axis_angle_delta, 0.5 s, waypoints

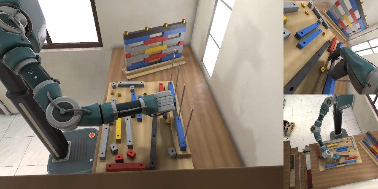R 602 -270 88, 25 0 -97, 12 99 3, 31, tips 15 24 124, 24 70 126, 7 70 125, -10 40 65, -22 39 59. Base. Camera 417 -797 743, 11 71 -70, 99 -17 -2

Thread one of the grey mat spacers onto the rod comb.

position: 1.9 0.5 -2.0; rotation: -0.13 -0.12 0.98 10.1; thumb: 0.0 0.0 0.0; index: 0.0 0.1 0.0; middle: 0.0 0.0 0.0; ring: 0.0 0.0 0.0; little: 0.0 0.0 0.0
base: 0.0 0.0 0.0
